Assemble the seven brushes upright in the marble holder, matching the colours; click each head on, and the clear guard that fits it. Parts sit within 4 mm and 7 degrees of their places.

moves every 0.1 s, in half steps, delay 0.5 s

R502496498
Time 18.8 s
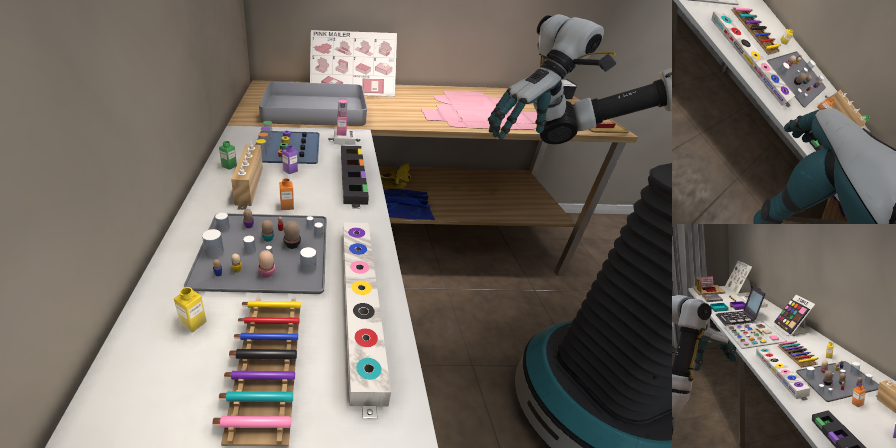C535 R613588476500600500406500466096t515488623i521606624m504606625r487607622l472604602e663600526

hold
Ri501500500r500489501l500498501
Ri502500500m501500500r500458494l502476507
Ri502500500m502500500r502437467l506446496
Rm502500500r503451448l507440468
Rl505463455
Rl501490466
Rl500500486
Rr500500498l500502495
R504490499r500501496l500501497
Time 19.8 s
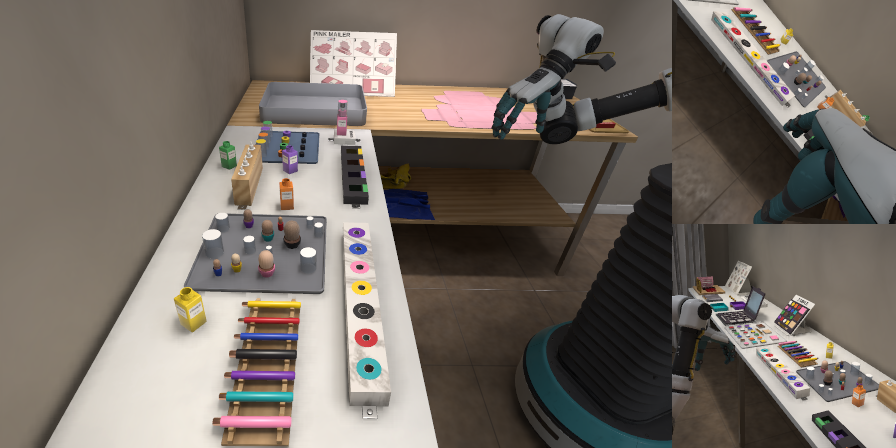C535 R613588476500600500406500466096t515488623i523605624m505606625r489549601l476561605e663600526

R504476499e503480505
R504458499500500502500r500500498e508462503
R504442499r500500499e506448501
R504446499e504452499
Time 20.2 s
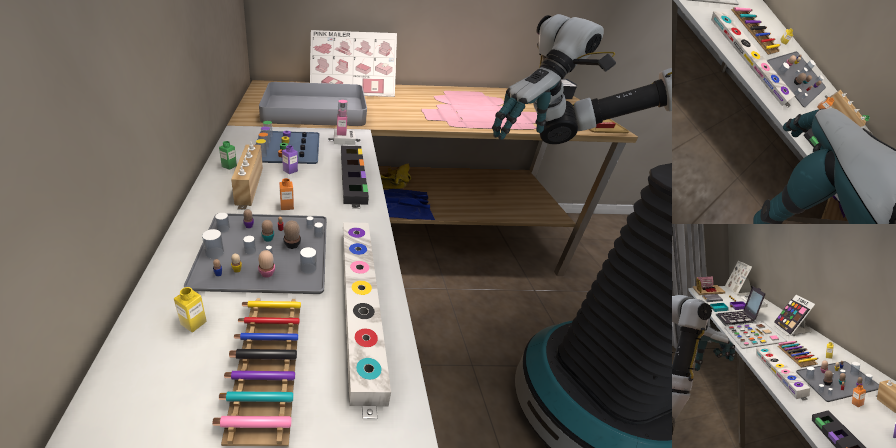C535 R613588476500600500406500466096t515488623i523606624m506606625r490539570l478538562e663600526

R502452498e504456499
R500458498e506458499
R500462498e508460501
R502464498e510462504
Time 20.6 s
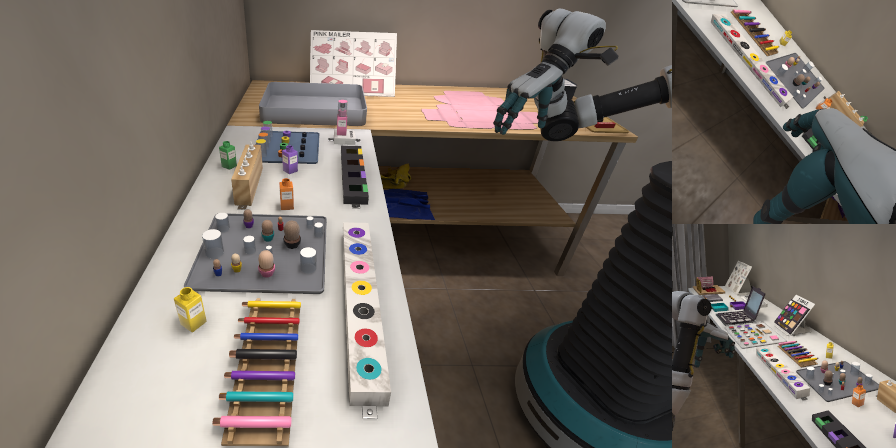C535 R613582477499600500406499466096t515488623i523606624m506606625r490540567l478539560e663594526

R502474498e515468506
hold
hold
R502502498500500498500
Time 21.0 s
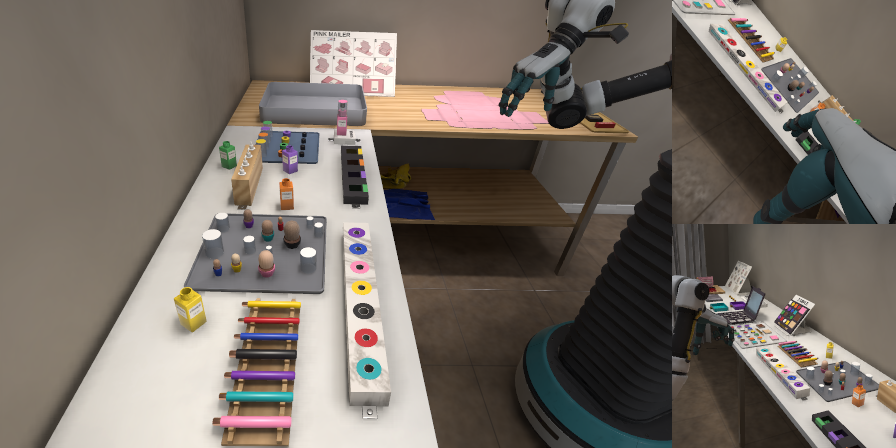C535 R613573477499600500406499466096t515488623i523606624m506606625r490540566l478539560e663585525

hold
hold
hold
B501501500
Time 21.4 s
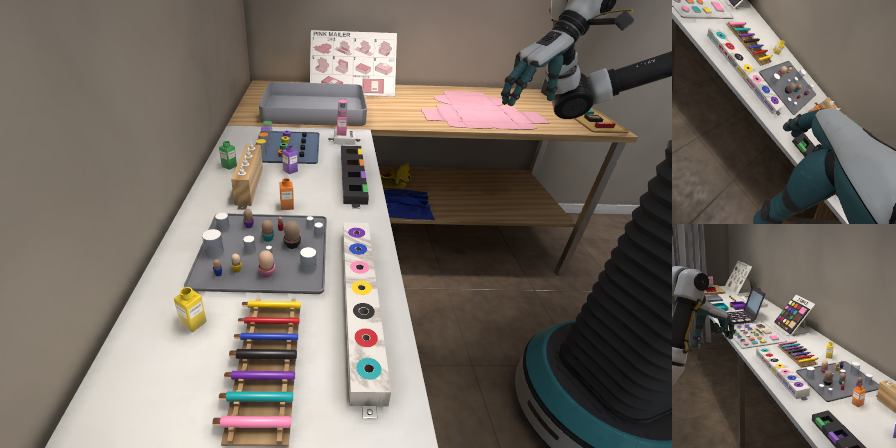C535 R613569477499600500406499466096t515488623i523606624m506606625r490540566l478539560e665581525

B504504499
B508508497
B512512496
B516516496
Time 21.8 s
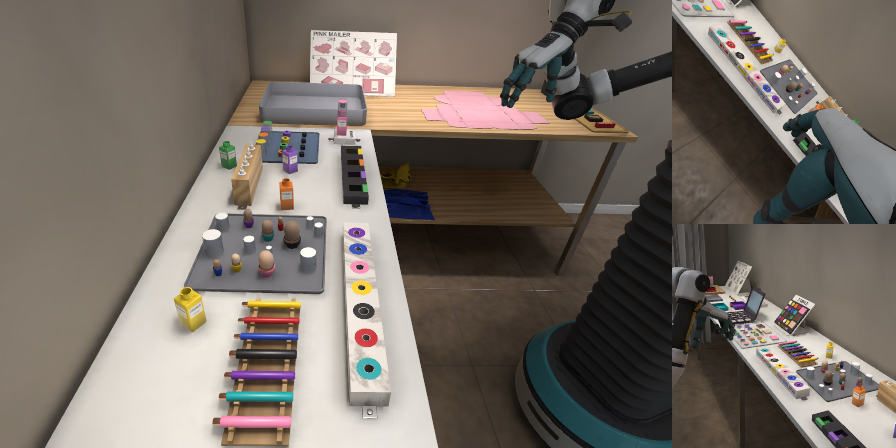C535 R613569477500600500406500466096t515488623i523606624m506606625r490540566l478539560e665581525

B519519495
B523522493
B526524492
B528527492
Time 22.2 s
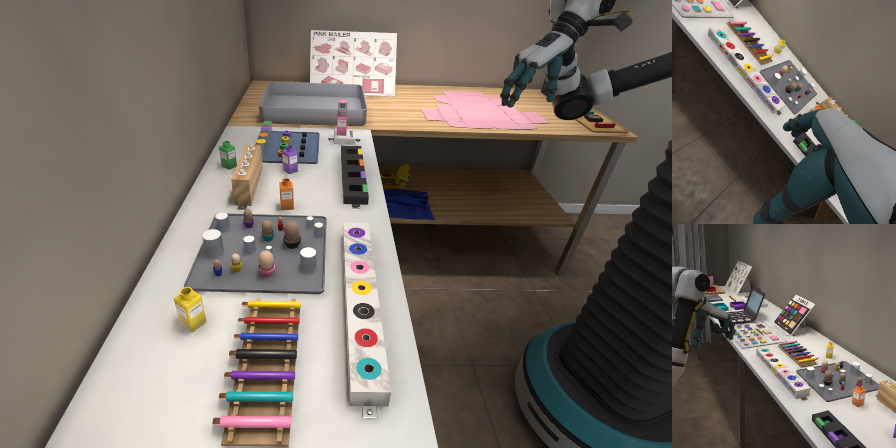C535 R612569475500600500406500466096t515488623i523606624m506606625r490540566l478539560e663581521

B531531491
B535534490
B537536489
B540539488
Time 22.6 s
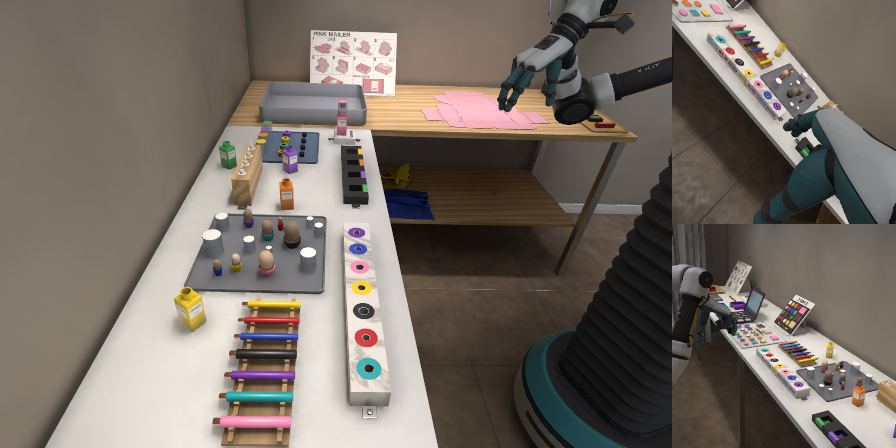C535 R606569465500600500405500468096t515488623i523606624m506606625r490540566l478539560e659581511

B542540488
B544542487
B546544487
B547546486
